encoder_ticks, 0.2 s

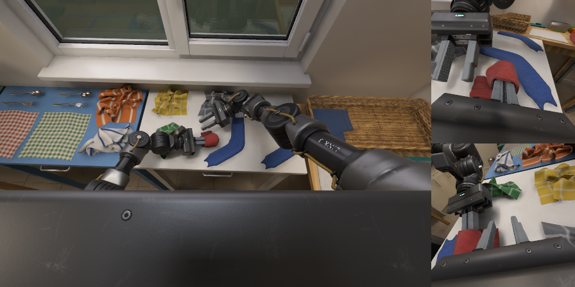R joints 55 -6 -129 15 18 67 -102, 546 60 845, -27 84 -46, 96 26 -10, 34. L joints 14 13 -19 70 -62 0 172, 467 35 829, 22 -92 -34, -98 -19 -11, 4. Torso joints 864. Base. Head 0 64. Camera 112 1 1539, 44 0 -90, 0 -100 0
2678,1984,576,2220,2248,2810,886,34,2204,2201,1827,2848,1346,2051,4005,4,864,0,0,2048,2049,2779

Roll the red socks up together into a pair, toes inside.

2783,2037,436,2439,2337,2641,982,41,2204,2201,1828,2849,1345,2050,4006,5,864,0,0,2048,2049,2778
